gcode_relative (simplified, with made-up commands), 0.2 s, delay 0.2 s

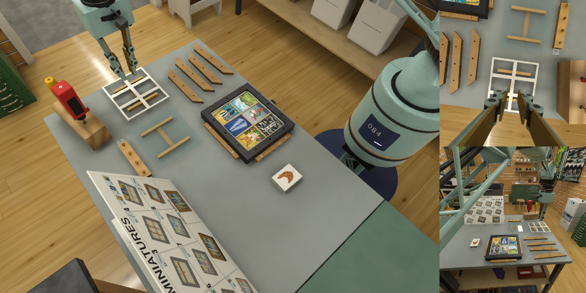R 789 -629 940, 0 0 -100, 100 1 0, 26. Base. Camera 972 73 1583, -32 -39 -86, -78 62 1

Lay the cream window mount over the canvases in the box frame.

G91 G1 X-0.7 Y0.8 Z-16.5 A0.0 B0.0 C0.0 S21.9
